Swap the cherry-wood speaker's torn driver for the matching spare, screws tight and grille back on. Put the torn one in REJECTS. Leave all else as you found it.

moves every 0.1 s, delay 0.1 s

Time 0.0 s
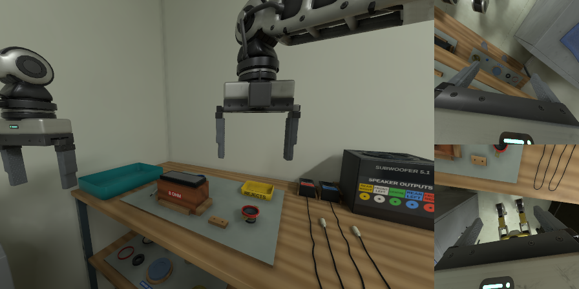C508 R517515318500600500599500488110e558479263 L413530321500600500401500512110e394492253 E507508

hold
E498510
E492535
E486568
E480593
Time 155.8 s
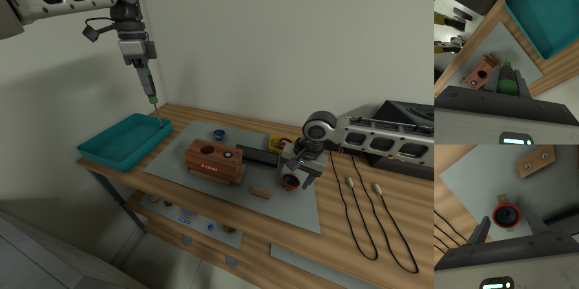C540 R562603327500600500418501557074e614537279 L448541363501600501477500597029e422499297 E500540

R500500500500500500494
hold
R500500500500500500494
hold
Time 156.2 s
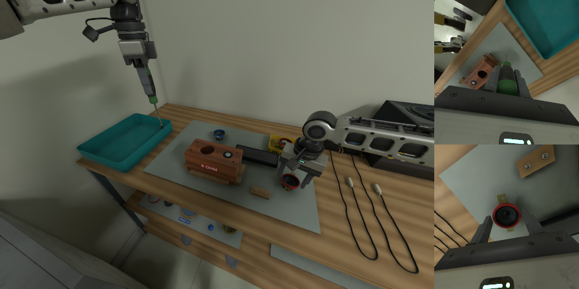C540 R562603327500600500418501557058e614537279 L448541363501600501477500597029e422499297 E500540

R500500500500500500494
hold
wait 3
R500489500
R498477500500502500500
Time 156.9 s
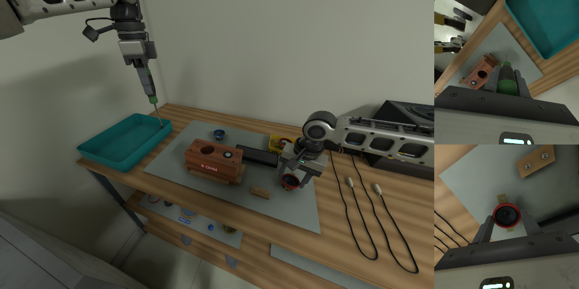C540 R562603327500600500418501557058e614537279 L448541363501600501477500597029e422499297 E500540

R493466502500507500500
R488459504500512500500e494483509
R478459507500516500500e486481516
R470463510500519500500
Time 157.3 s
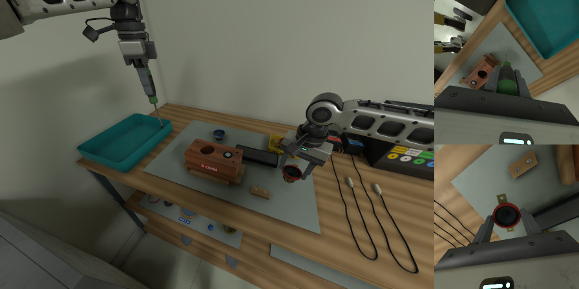C540 R559590328500600500424501565058e613533281 L448541363501600501477500597029e422499297 E500540

R463470512500522500500
R458475514500524500500
R456481514500526500500
R455485515500527500500
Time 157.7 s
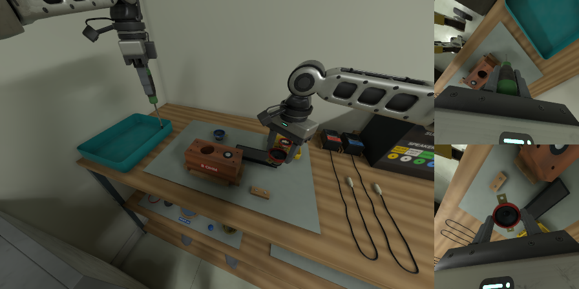C540 R543576333500600499448501586058e602526292 L448541363501600501477500597029e422499297 E500540

R454489515500527500500e459490523
R453491515501527500500e458491520
R453494515501526500500e456492517
R452497515501525501500
